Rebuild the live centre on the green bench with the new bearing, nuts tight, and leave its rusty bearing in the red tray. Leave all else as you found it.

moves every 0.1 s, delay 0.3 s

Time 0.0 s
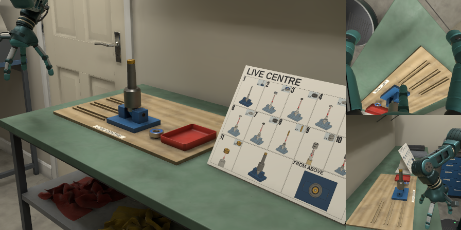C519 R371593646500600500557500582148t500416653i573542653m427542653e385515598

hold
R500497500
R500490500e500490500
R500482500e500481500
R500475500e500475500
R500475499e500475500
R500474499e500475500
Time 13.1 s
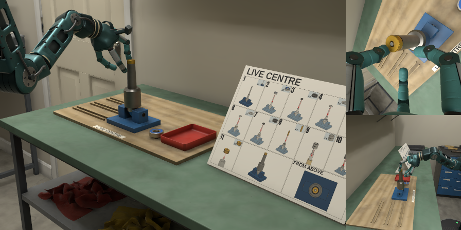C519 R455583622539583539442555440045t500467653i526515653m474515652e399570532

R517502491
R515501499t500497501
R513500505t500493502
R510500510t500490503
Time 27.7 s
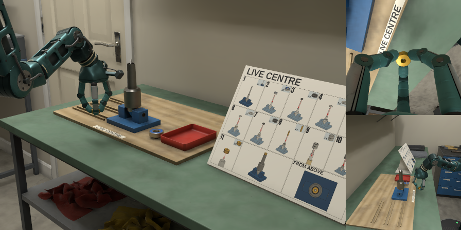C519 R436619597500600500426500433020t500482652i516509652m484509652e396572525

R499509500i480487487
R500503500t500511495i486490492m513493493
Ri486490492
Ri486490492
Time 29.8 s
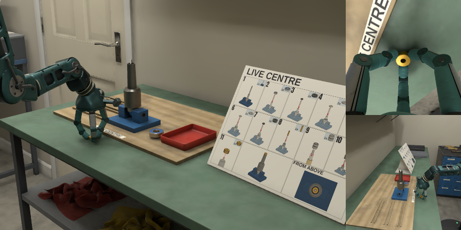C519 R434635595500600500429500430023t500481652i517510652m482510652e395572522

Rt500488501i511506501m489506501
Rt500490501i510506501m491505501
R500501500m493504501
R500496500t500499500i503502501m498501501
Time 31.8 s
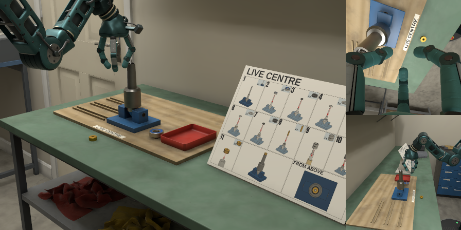C519 R456576613500600500415500447042t500470652i525514652m475515652e416553557

R508509513501497499500
R502509505
hold
hold
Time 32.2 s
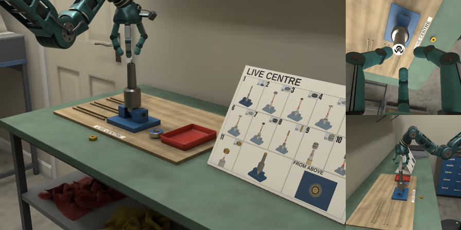C519 R464573624500600499418499443042t500470652i525514652m475515652e421545564

hold
R500506500
R500513500
R500522500
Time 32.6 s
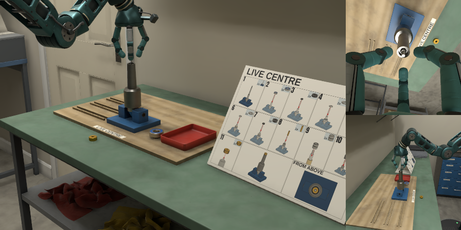C519 R464574625501600500418500442042t500470652i525514652m475515652e420546563

R500526500
R499522500
R499515500
hold
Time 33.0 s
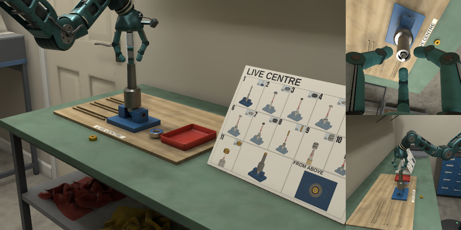C519 R464581625500600500418500442042t500470652i525514652m475515652e419548561

R500502500
hold
hold
Rt500505500i496498500m504498500
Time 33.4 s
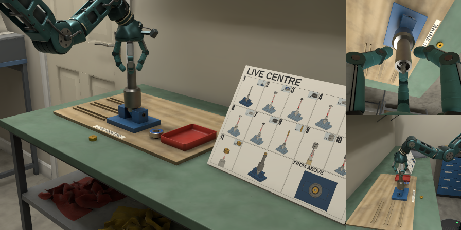C519 R464586625501600500418500442042t500470652i525514652m475515652e418549560

hold
Rt500505500i496498500m504498500
Rt500505500i496498500m504498500
Rt500505500i496498500m504498500
Rt500505500i496498500m504498500
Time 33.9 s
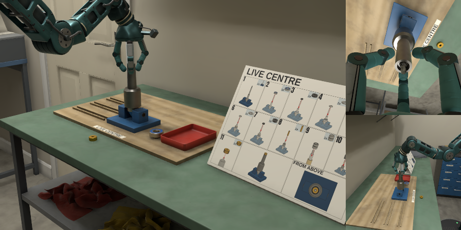C519 R464586625501600500418500442033t500475652i522513652m478513652e418549560

Rt500499500i496498500m504498500
Rt500499500i501500500m504498500
Rt500502499i499499499m501500499
Rt500518493i480489489m519489489
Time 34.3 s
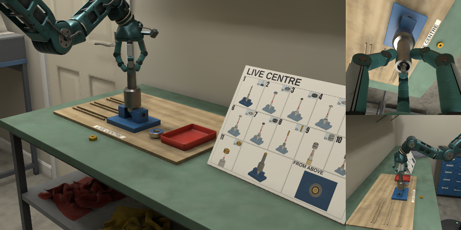C519 R464586625501600500418500442026t500478653i519511653m482510653e418549560

Rt500529484i466481476m532482476
Rt500529483i465480474m534481474
R500496500
R500490500
R500482500t500529482i464479471m535480471
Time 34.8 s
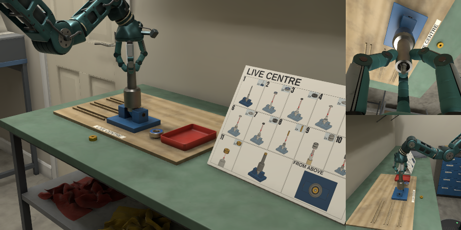C519 R464586625501600500418500442021t500481652i517510652m484509651e418549560

R500474500t500532479i460478466m538478466
R500466499t500535475i458476460m541477461
R499456499t500536473i456475457m542476458
R499448499t500536474
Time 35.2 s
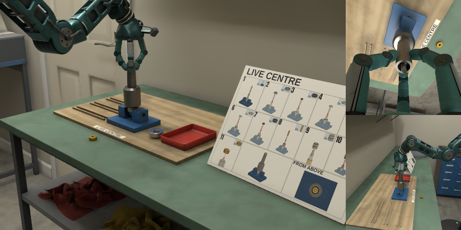C519 R464582625500600500418500442021t500482652i517510652m484509651e419548561

R500445500
R500445500
R500444499
R499450499
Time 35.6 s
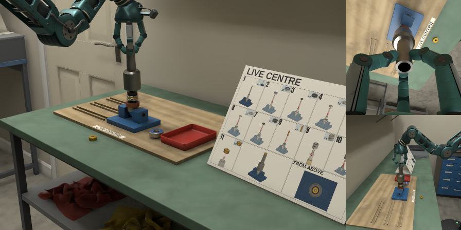C519 R464566625501600500418501442020t500482651i517510652m484509651e422541567

R499459499
R495473499
R487486499
R474497500i456476457m543476458
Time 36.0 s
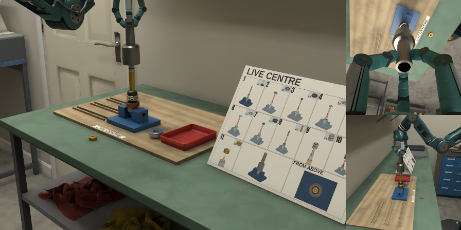C519 R464545625501600500418501442020t500483651i517510652m484509651e425531573

R461506500500502501500i456476457m543477458
R451513500i456476457m543477458
R447519499500502500500i456476457m543477458
R449524498i455476457m543477458
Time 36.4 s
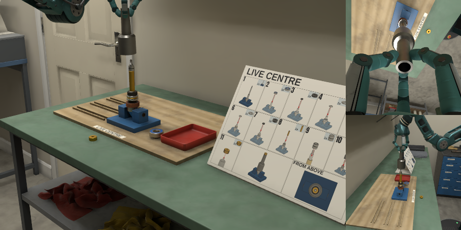C519 R458542625500600500418500443020t500483651i517510652m484509651e421533574

R454531496499499500500i455476457m543477458
R461538494499497500500i455476457m543477458
R468544493500496500500i455477457m543477458
R472547492501496500500i455477457m543477458
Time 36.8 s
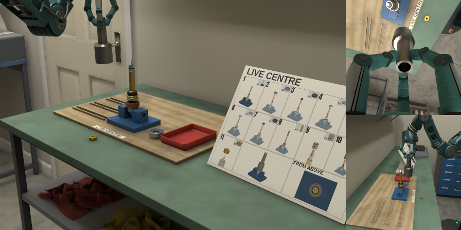C519 R436552625501600500417501444020t500483651i517510652m484509651e407544571

R474547491i455477457m543477458
R474547490t500535475i455477457m543477458
R473547489i455477457m543477458
R474546490500501500500i455477457m543477458
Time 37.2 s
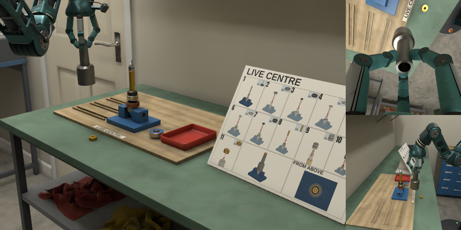C519 R423571623501600500420501440020t500483651i517510652m484509651e398556559

R476543491500502500500i455477457m543477458
R482535493i455477457m543478459
R489524495i455477457m543478458
R496512498500500501500i455477457m543478459
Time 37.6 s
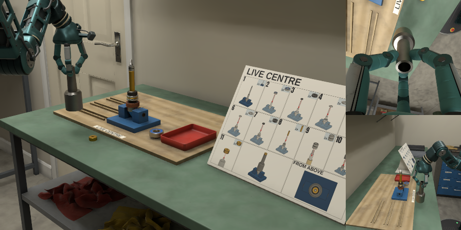C519 R413592619501600500419501441020t500482651i517510652m484509651e392564548

R499503499i455477457m543478459
Ri455477456m543478458
Ri455477456m543478458
Ri455477456m543478458
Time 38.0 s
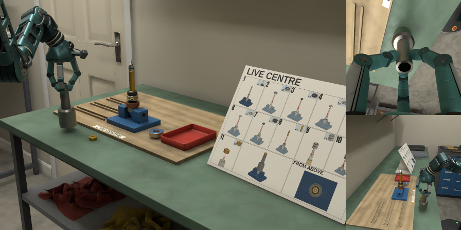C519 R408602617500600500419500441020t500482651i517510652m484509651e391565545

Ri455478456m543478458
Ri455478456m544478458
R500496499i455478456m544478458
Ri454478456m544478458
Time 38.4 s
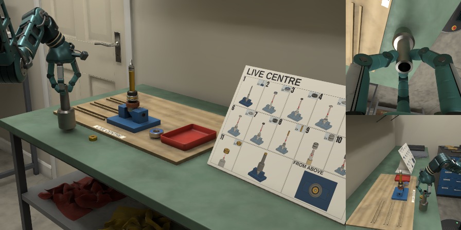C519 R408602617500600500419500441020t500482651i517510652m484509651e391565544

Ri454478456m544478458
Ri454478456m544478458
Rt500535476i454478456m544478458
Ri454478456m544478458
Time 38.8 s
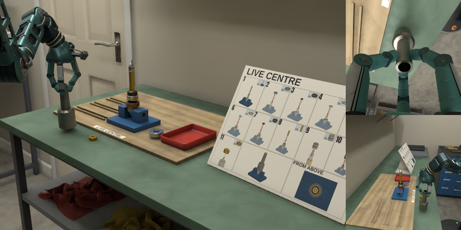C519 R408602617500600500419500441020t500482651i517510652m484509651e391565544

R500502499i454478456m544478458
R500507499i454478456m544478458
R500508499i454478456m544478458
R500505499i454478456m544478458
R500501499i454478456m544478458
Ri454478455m544478457
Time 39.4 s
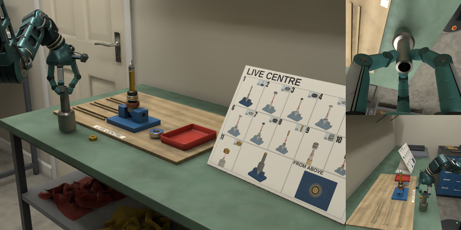C519 R408605617500600500419500442020t500482651i517510652m484509651e391566544

Rt500534476i454478455m544478457
Ri454478455m544478457
Ri454478455m544478457
Ri454478455m544478457
R499498499i454478455m544478457
Ri454478455m544478457
Ri454478455m544478457
Ri454478455m544478457
Rt500534477i454478455m544478457
Ri454478455m544478457
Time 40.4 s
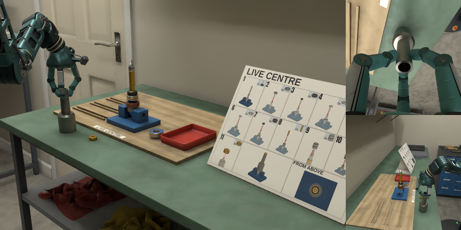C519 R408606617500600500419500442020t500482651i517510652m484509651e391566543

R500501500t500519490i472487482m527487483
Rt500500499i499500500m501500500
Rt500499500i501500500m499500500
Rt500499500i501501500m499501500
Rt500500499i501501500m499501500
Rt500499499i502501499m499501499
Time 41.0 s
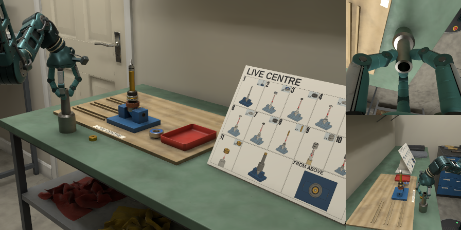C519 R409606617500600500419500441025t500479652i519511652m483510652e391566543

Rt500493500i506504500m493504500
Rt500491500
Rt500492501
Rt500498501
R500496500
